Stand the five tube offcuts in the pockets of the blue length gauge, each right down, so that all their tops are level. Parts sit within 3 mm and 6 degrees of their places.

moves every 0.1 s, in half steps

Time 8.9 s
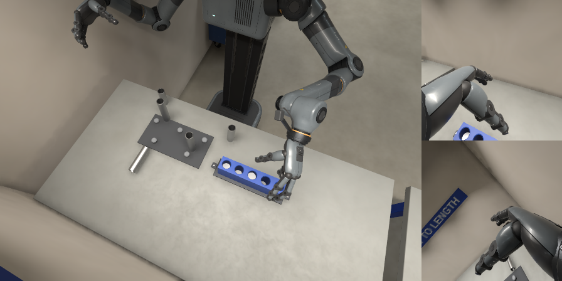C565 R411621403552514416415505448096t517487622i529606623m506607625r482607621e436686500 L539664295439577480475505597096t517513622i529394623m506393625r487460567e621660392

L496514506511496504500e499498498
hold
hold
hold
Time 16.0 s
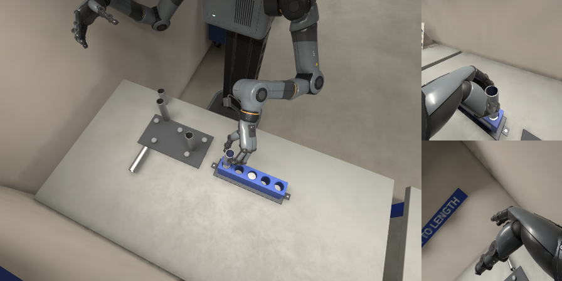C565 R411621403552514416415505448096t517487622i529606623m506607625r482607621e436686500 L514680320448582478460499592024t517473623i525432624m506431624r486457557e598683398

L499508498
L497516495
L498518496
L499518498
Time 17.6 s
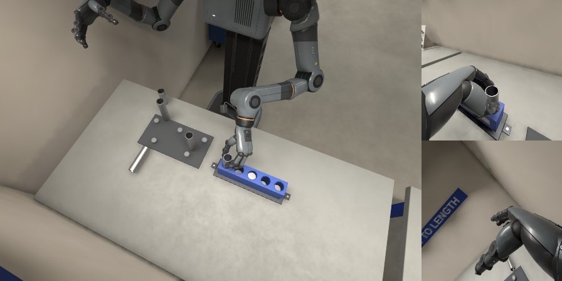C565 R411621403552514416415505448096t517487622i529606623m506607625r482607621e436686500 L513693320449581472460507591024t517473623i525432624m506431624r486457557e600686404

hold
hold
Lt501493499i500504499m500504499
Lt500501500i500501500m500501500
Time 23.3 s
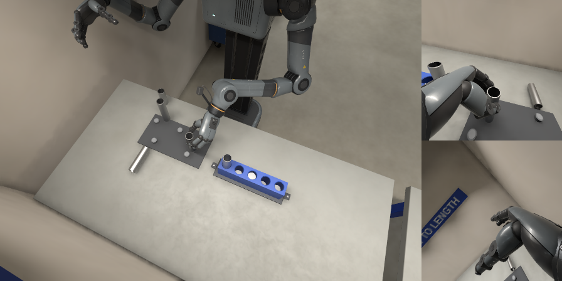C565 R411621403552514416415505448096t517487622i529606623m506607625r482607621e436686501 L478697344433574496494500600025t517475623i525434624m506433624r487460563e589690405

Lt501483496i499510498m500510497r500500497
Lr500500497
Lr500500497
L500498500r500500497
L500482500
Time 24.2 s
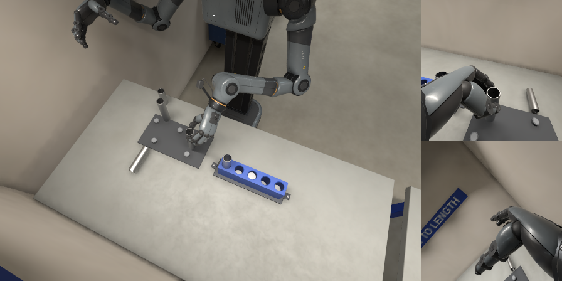C565 R411621403552514416415505448096t517487622i529606623m506607625r482607621e436686500 L480686344433574495493500600025t517476624i525435625m506434624r487459557e587689402

L544420499499490498500t502482495r500498499e505486478
L562428499502488499500e518488487
L578438495502488499500
L588450488501488497500
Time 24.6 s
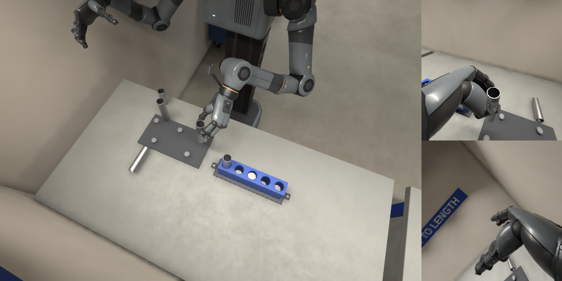C565 R411621403552514416415505448096t517487622i529606623m506607625r482607621e436686500 L492671343435575490484500599024t517475624i525435625m506434625r486457556e591686399

L591460482501488497500
L587462469499488498500
L580462454499488498500e530482492
L570462439501488497500
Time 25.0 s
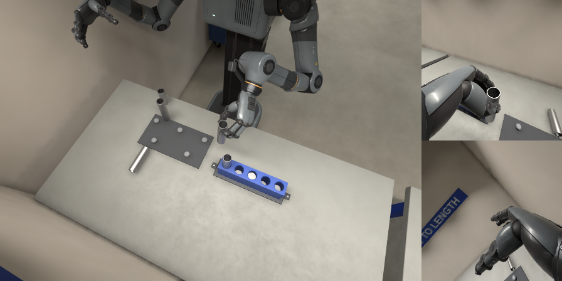C565 R411621403552514416415505448096t517487622i529606623m506607625r482607621e436686500 L511662336437576484475500597024t517475624i525435625m506434625r486457556e599684400

L561466428501488497500
L554482423500488496500
L546502424498488496500
L536532440499488498500
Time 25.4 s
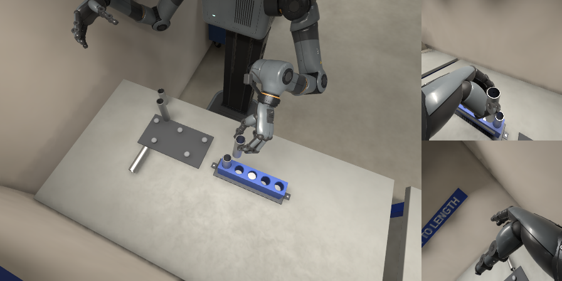C565 R411621403552514416415505448096t517487622i529606623m506607625r482607621e436686500 L523659319440577479467500594024t517475624i525435625m506434625r486457556e600680396

L524554462499490498500
L512560483500492500500e514512524
L504552494500492500500
L502540499
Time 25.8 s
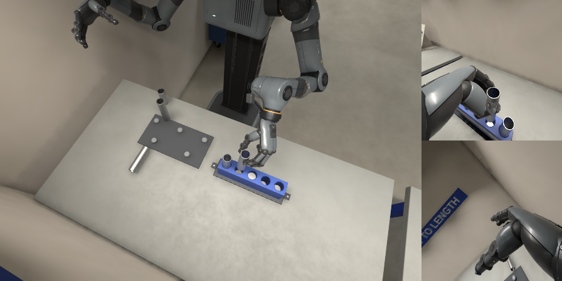C565 R411621403552514416415505448096t517487622i529606623m506607625r482607621e436686500 L526671314442578476461500592024t517475624i525435625m506434625r486457556e602683400

L500526500
L501514502
hold
hold
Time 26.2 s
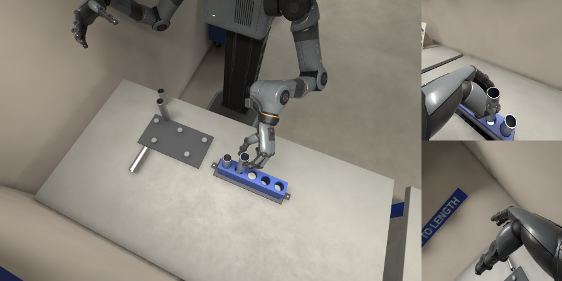C565 R411621403552514416415505448096t517487622i529606623m506607625r482607621e436686500 L526674314442578475461500592024t517475624i525435625m506434625r486457556e603684402

hold
hold
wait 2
L497506499
L494514501
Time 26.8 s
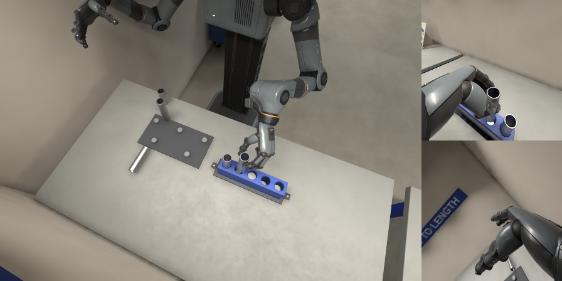C565 R411621403552514416415505448096t517487622i529606623m506607625r482607621e436686500 L526675314442578475461500592024t517475624i525435625m506434625r486457556e603684402

L494518501
L498516501
L500516500
L501518502
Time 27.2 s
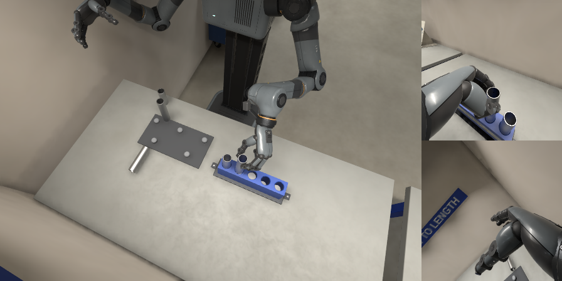C565 R411621403552514416415505448096t517487622i529606623m506607625r482607621e436686500 L525679314442578475461500592024t517475624i525435625m506434625r486457556e602685404

L504520503496500502500
L504524505495500503500
L503530505
L502534504e509504518
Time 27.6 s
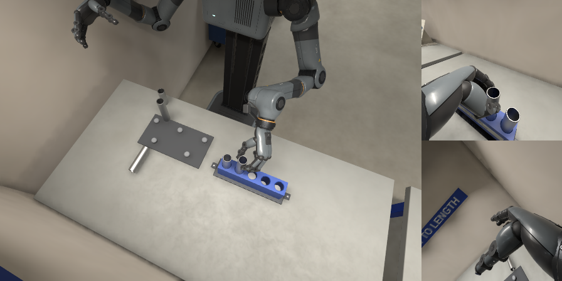C565 R411621403552514416415505448096t517487622i529606623m506607625r482607621e436686500 L525684314441576474461502592024t517475623i525435625m506434625r486457556e603687408

L503534501e508504516
L502532499e504506513
L500528500e501506511
L501520502e502504508
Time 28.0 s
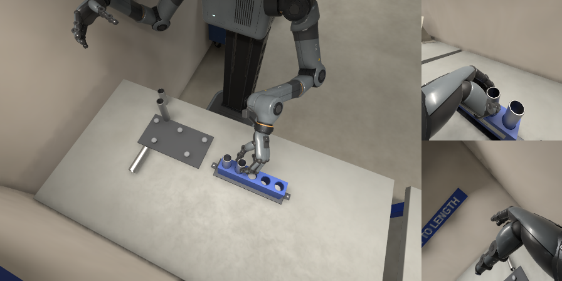C565 R411621403552514416415505448096t517487622i529606623m506607625r482607621e436686500 L525691314441576474461501592024t517475624i525435625m506434625r486457556e604688411

L501508502e501502506
Le501500502
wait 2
L502500499t501491498i500504499m500504499
Lt500499500i500501500m500501500
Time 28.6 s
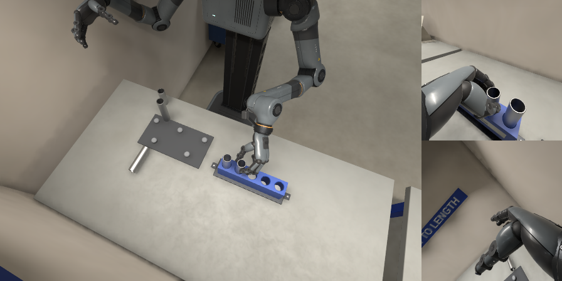C565 R411621403552514416415505448096t517487622i529606623m506607625r482607621e436686500 L525693314441576474461502592025t517476624i525434625m506434625r486457556e604688411

Lt500501500i500499500m500499500
Lt500501500i500498500m500498500
Lt500501500i500498500m500497500
Lt500502500i500497500m500497500
Lt500505500i501494500m500494500r500501504
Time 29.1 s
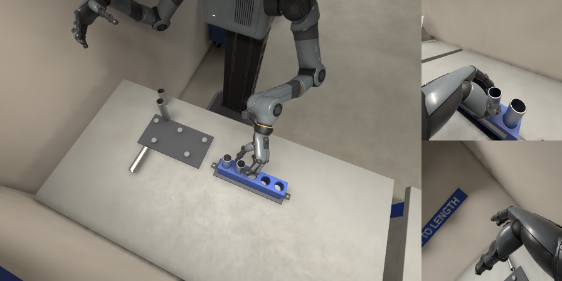C565 R411621403552514416415505448096t517487622i529606623m506607625r482607621e436686500 L526693314441576474461502592032t517479624i526431625m506430625r486457556e605688411

Lt500504500r500501505
Lt500501500r500501505
Lr500501505
Lr500501505
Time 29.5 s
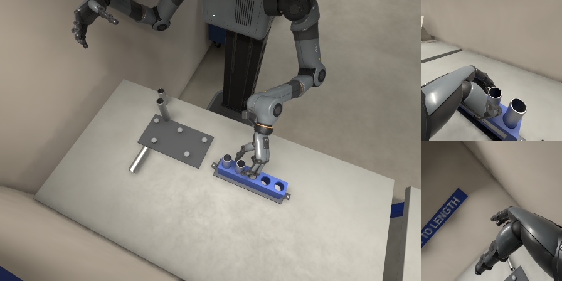C565 R411621403552514416415505448096t517487622i529606623m506607625r482607621e436686500 L526693314441576474461502592038t517481624i526426625m506426625r487459563e605688411

Lr500501504
hold
Lr500500501
hold
L502490504t500502500i500497500m500498500
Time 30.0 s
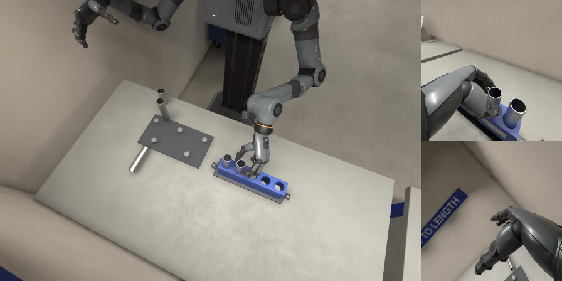C565 R411621403552514416415505448096t517487622i529606623m506607625r482607621e436686500 L526693314441576474461502592038t517481624i526426625m506426625r487460566e605688411

L505470506
L505450515t500505500i500495500m500496500
L502434523499502498500
L490430538500506496500t500504500i500496500m500496500e506486479
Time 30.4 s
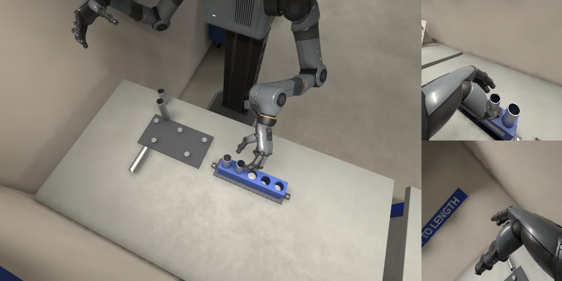C565 R411621403552514416415505448096t517487622i529606623m506607625r482607621e436686500 L526681318441577474462502592047t517485624i526421625m506422625r487460566e605687410

L470436557502508495500t500504500i500496500m500496500e497488475
L450454571504508494500
L435476576504508494500
L427494578503508492500
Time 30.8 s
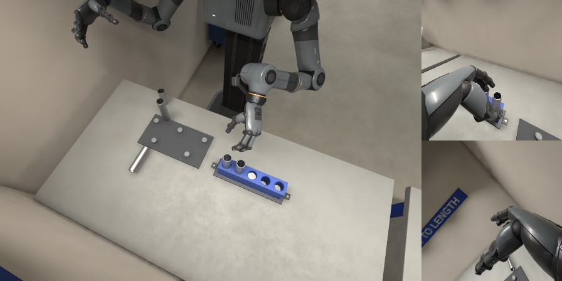C565 R411621403552514416415505448096t517487622i529606623m506607625r482607621e436686500 L515673334444580478467502594053t517488624i527418625m506418625r487460566e602686405

L424502577503508492500e460506482
L424504577504508494500e455504480
L424506577504508494500e447506483
L424506577504510494500e441506484
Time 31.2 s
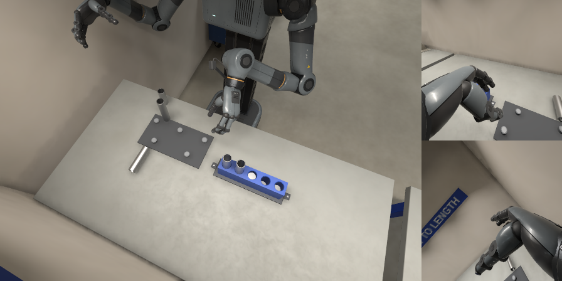C565 R411621403552514416415505448096t517487622i529606623m506607625r482607621e436686500 L499674351447583482472503596054t517488624i527418625m506418625r487460566e592687401

L423504575504510494500e436504487
L423504575504508494500e430502489
L426506576503508492500e428500493
L426506576503508492500e425500497
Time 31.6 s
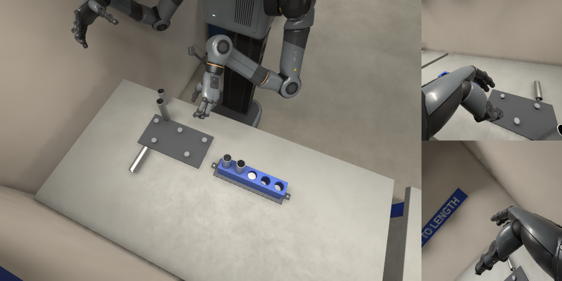C565 R411621403552514416415505448096t517487622i529606623m506607625r482607621e436686500 L483675367451586486478503598054t517488624i527418625m506418625r487460566e577688399

L424504577504508494500e422498500
L424504577504508494500e423494506
L426506576504510494500e423492511
L426508576504510494500e423490515
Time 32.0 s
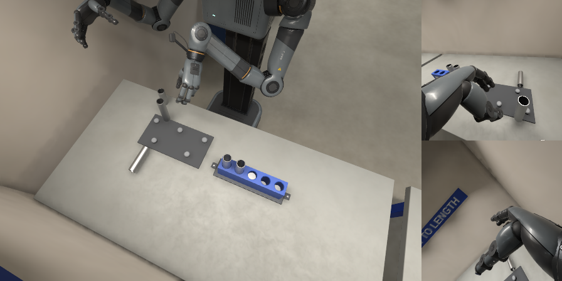C565 R411621403552514416415505448096t517487622i529606623m506607625r482607621e436686501 L467677384455589491484502599054t517488624i527418625m506418625r487460566e560687400

L424508577504508494500e424488522
L427516573504508494500e430486525
L428528571504508494500e443482515
L438542559504508494500e459474493
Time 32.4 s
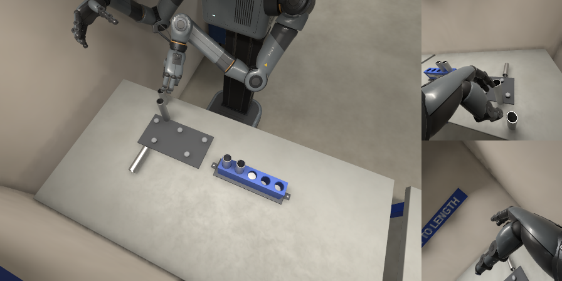C565 R411621403552514416415505448096t517487622i529606623m506607625r482607621e436686500 L452681400459591495489501599054t517488624i527418625m506418625r487460566e545684404

L452554543502508495500e476476483
L469556524503506496500e491490491
L483548511503504496500e502502499
L491534504502504499500
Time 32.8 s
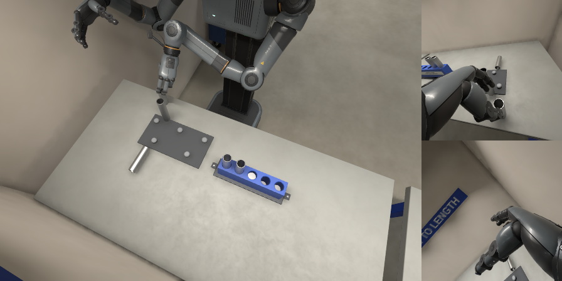C565 R411621403552514416415505448096t517487622i529606623m506607625r482607621e436686500 L446693405463593497493501600054t517488624i527418625m506418625r487460566e541681402

L498516501
hold
hold
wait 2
L500500500
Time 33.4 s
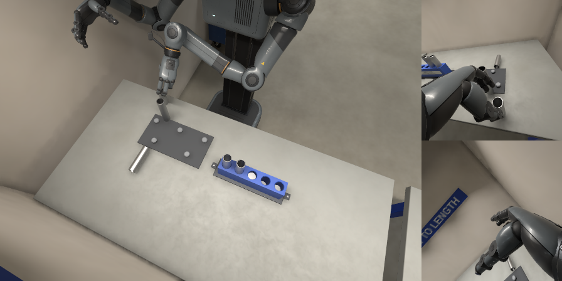C565 R411621403552514416415505448096t517487622i529606623m506607625r482607621e436686500 L446694405462592497494500600054t517488624i527418625m506418625r487460566e542681402

hold
hold
L501518497
L500536496
L496546495501500497500
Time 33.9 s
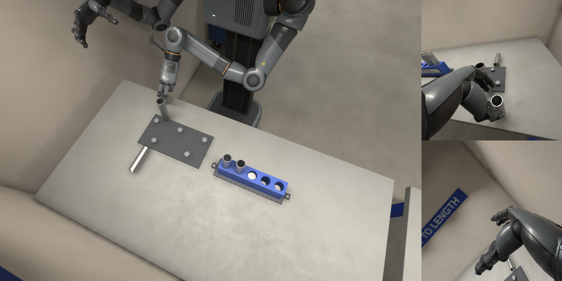C565 R411621403552514416415505448096t517487622i529606623m506607625r482607621e436686500 L446699404462593497494500600054t517488624i527418625m506418625r487460566e543682403

L492548497t500498500i500503500m500502500
L490544498t500494500i500502500
L493534499t500498500
L496518502i500501500
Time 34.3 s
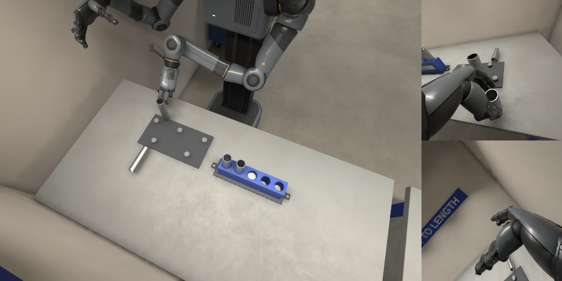C565 R411621403552514416415505448096t517487622i529606623m506607625r482607621e436686500 L444707404463593498494500600048t517485624i527420625m506420625r487460566e544683404

hold
hold
Lt500498500i500503500m500503500
Lt500492500i499508500m500509500
Lt500488500i499512500m500513500
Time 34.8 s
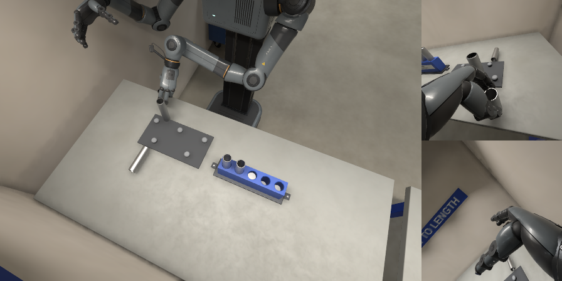C565 R411621403552514416415505448096t517487622i529606623m506607625r482607621e436686500 L444707404463593498494500600040t517482624i526425625m506425625r487460566e544683404

Lt500489500i499512500m500512500
Lt500494500i499506500m500506500
Lt500499499m500502499
Lt501492498i500503499m500504498r500500498
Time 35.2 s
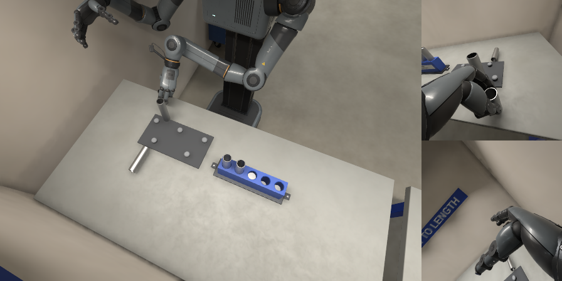C565 R411621403552514416415505448096t517487622i529606623m506607625r482607621e436686500 L444707404463593498494500600027t517477624i525433625m506432625r487460566e544683404

Lt501484496i500506498m500507497r500500497
Lt501483495i499507497m500508496
Lt501485496i499508498m500509497r500500497
Lt501488498i500506499m500508498r500500497
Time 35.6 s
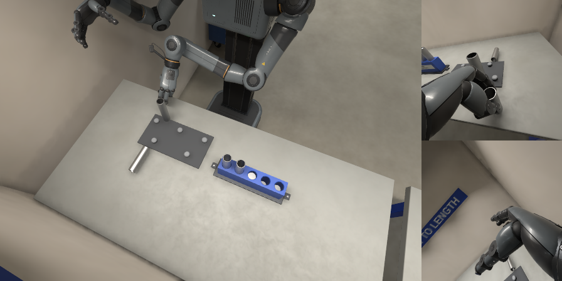C565 R411621403552514416415505448096t517487622i529606623m506607625r482607621e436686500 L444707404463593498494500600024t517474623i525435624m506433624r487459563e544683404

hold
Lr500500497
L502496499t501487497e501496493
L503480496e499492489
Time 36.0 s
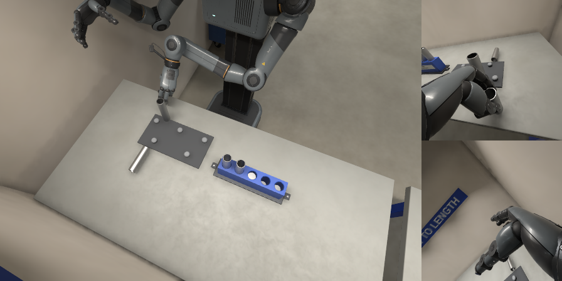C565 R411621403552514416415505448096t517487622i529606623m506607625r482607621e436686500 L444707404463593498494500600024t517475624i525435625m506433625r487459559e544683404

L505462493r500499498
L515446486
L527438473
L543436457500498500500t501486496i500506498m500509497r500499499
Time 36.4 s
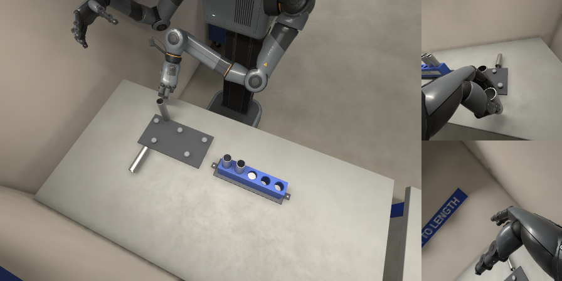C565 R411621403552514416415505448096t517487622i529606623m506607625r482607621e436686500 L448695399463593498494500600024t517475624i525435625m506433625r487458558e545682401

L557442443t501484496i499507498r500499499e537494466
L566452434500496500500t501483495m500510496r500499499e549496463
L570458428499496498500i499508498e555498467
L573464427t502482495e559498471
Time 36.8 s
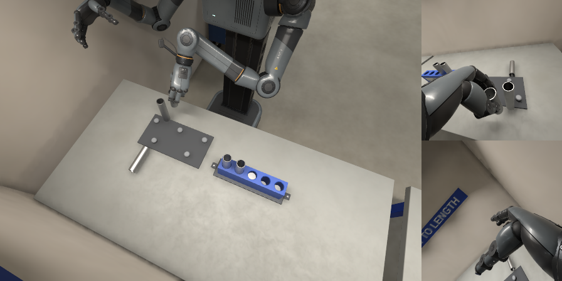C565 R411621403552514416415505448096t517487622i529606623m506607625r482607621e436686500 L462685385463593497492500600024t517474623i525435624m506433625r486457557e555681394

L573466427499498498500e562496472
L573466427499496498500e561494475
L573464427e559492480
L571466427499498498500e558490483
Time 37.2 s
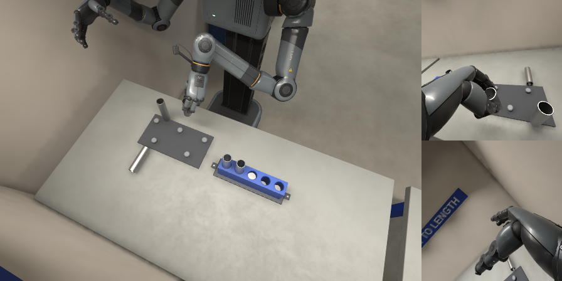C565 R411621403552514416415505448096t517487622i529606623m506607625r482607621e436686500 L478678369464593497490499599023t517474623i525435625m506433625r486457557e568680389

L571466427499496498500e557488485
L572466429e555488489
L572466429499498498500e555488489
L573466427499496498500e551486491
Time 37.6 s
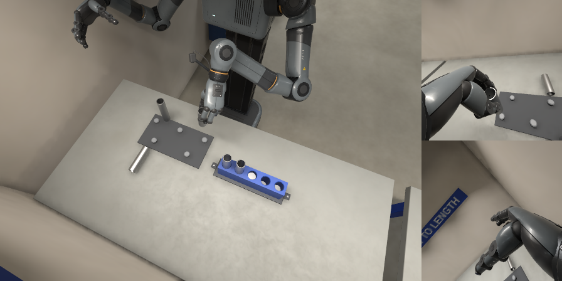C565 R411621403552514416415505448096t517487622i529606623m506607625r482607621e436686500 L493671353465594496488499599023t517474623i525435625m506433625r486457557e581678386

L573466427e547484492
L571464427497496499500e547482495
L572464429e542482495
L572466429499498498500e538482495
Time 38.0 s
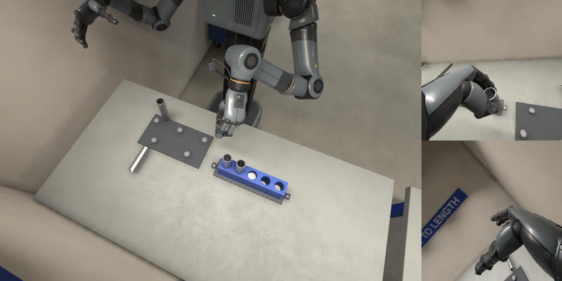C565 R411621403552514416415505448096t517487622i529606623m506607625r482607621e436686501 L509663337466594495486500599023t517474623i525435625m506433625r486457557e591674385

L574466428499496498500e535480494
L573466427499496498500
L573468427
L573478427499496498500
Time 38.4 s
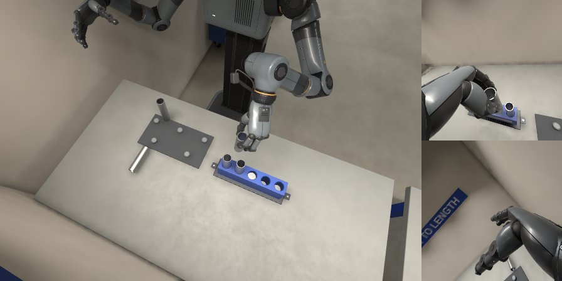C565 R411621403552514416415505448096t517487622i529606623m506607625r482607621e436686500 L524656321467594495484500599023t517474623i525435625m506433625r486457557e598670384

L572494429
L561530439499496498500
L550564451
L530582470
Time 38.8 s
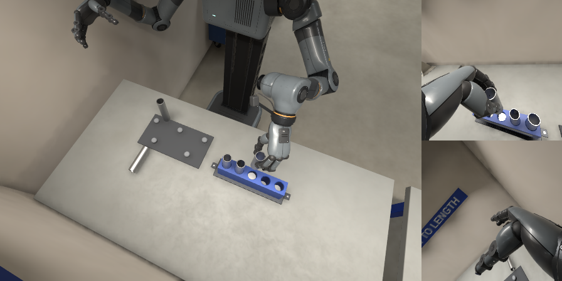C565 R411621403552514416415505448096t517487622i529606623m506607625r482607621e436686500 L537665309468594495482499598023t517474623i525435625m506433625r486457557e604670387

L512584488499496498500e521524534
L502576499
L499560503
L499544503
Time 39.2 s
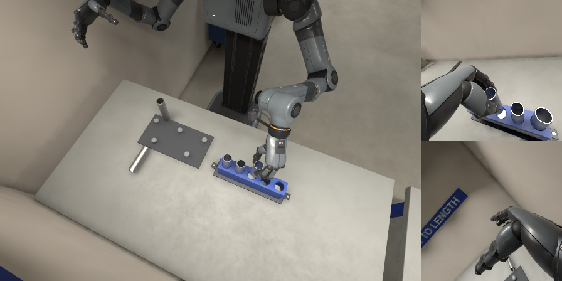C565 R411621403552514416415505448096t517487622i529606623m506607625r482607621e436686500 L537680308468595494481500598023t517474623i525435625m506433625r486457557e607675393

L501530502
L500514500
hold
hold
hold
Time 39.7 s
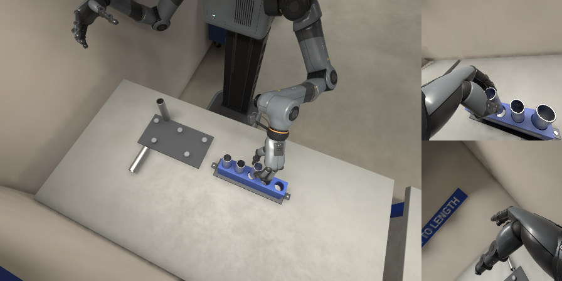C565 R411621403552514416415505448096t517487622i529606623m506607625r482607621e436686501 L537683308468595494480500598023t517474623i525435625m506433625r486457557e607676395

hold
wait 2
L496506502
L493514504
L495518503
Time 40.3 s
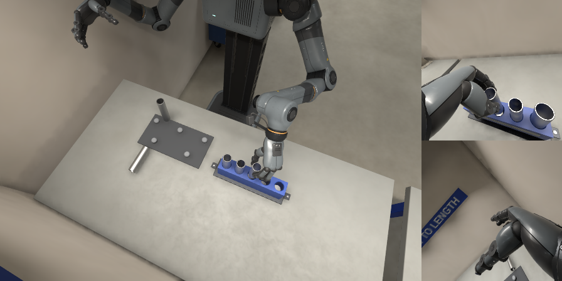C565 R411621403552514416415505448096t517487622i529606623m506607625r482607621e436686500 L536685309468595494480500598023t517474623i525435625m506433625r486457557e607677395

L498516501
L501516502
L501516502
L501518502496500502500
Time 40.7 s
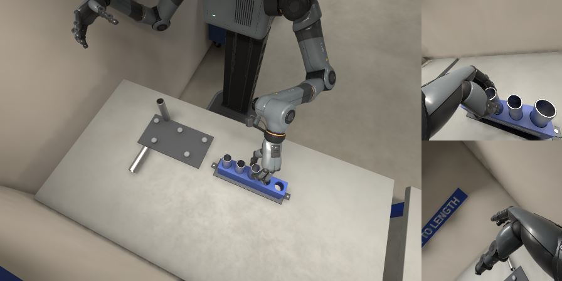C565 R411621403552514416415505448096t517487622i529606623m506607625r482607621e436686500 L536689309468595493480500598023t517474623i525435625m506433625r486457557e607678397

L502518504
L502516504496500502500
L501510502
L501508502
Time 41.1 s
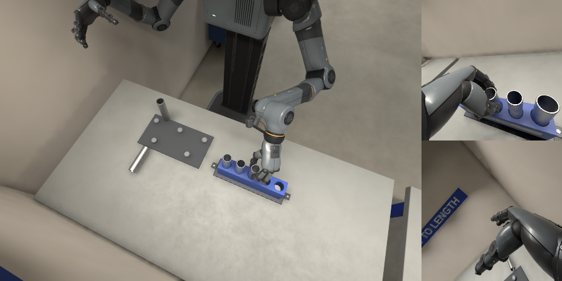C565 R411621403552514416415505448096t517487622i529606623m506607625r482607621e436686500 L537692309467594491481502598023t517474623i525435625m506433625r486457557e608679399

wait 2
Lt501487497i500506498m500508497
Lt500495499i500502499m500503499
Lt500501500i500499500m500499500
Lt500501500i500499500m500499500
Lt500502500i500498500m500498500
Lt500502500i500498500m500498500
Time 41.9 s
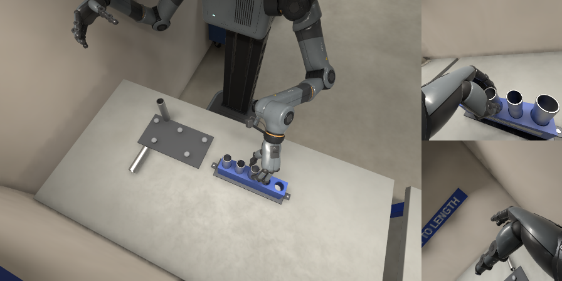C565 R411621403552514416415505448096t517487622i529606623m506607625r482607621e436686500 L536692309467594491480502598028t517477624i525433625m506431625r486457557e608679400

Lt500505500i501493500m500494500r500501502
Lr500501505
Lt500503500r500501505
Lm500499499r500501505
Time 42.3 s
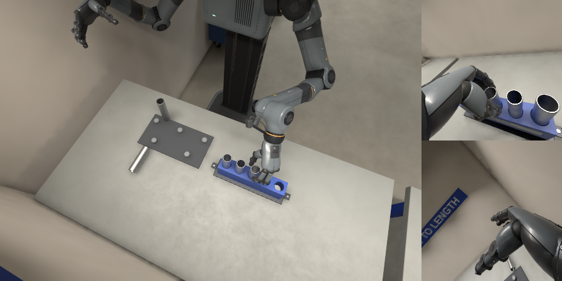C565 R411621403552514416415505448096t517487622i529606623m506607625r482607621e436686500 L537692309467594491480502598038t517481624i526426625m506425625r487459561e608679400

Lr500501505
Lr500501504
Lr500501503
Lt500499500
Lr500500501
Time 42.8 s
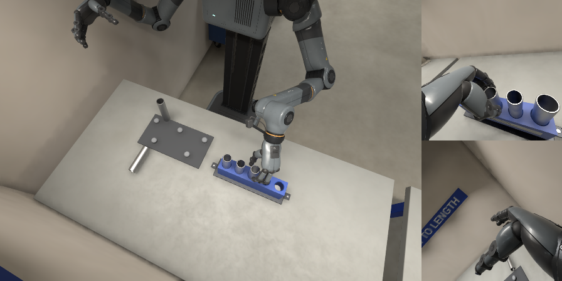C565 R411621403552514416415505448096t517487622i529606623m506607625r482607621e436686500 L537692309467594491480502598038t517481624i526426625m506426624r487460566e608679400

L500496500t500502500i500497500m500498500
L503480501
L504460503t500503500m500498500
L501440511499500503500t500504500i500497500m500497500e504486485
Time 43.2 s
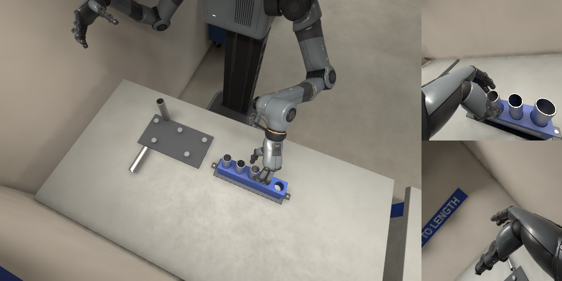C565 R411621403552514416415505448096t517487622i529606623m506607625r482607621e436686500 L537687310467594491480502598043t517483624i526423625m506423624r487460567e608679399

L494428519498498505500t500503500e503486483
L475428536499498507500t500505500i500495500m500495500
L457434552500498509500
L439458563500498509500
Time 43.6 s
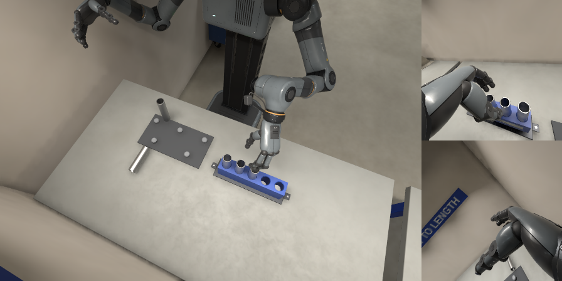C565 R412621403552514416415505448096t517487622i529606623m506607625r482607621e436686500 L530672318461592490479502598052t517488624i527419625m506419624r487460567e606677395

L428480566498496510500
L421494572498496510500
L421500572500498509500
L422504569500498509500e462514501
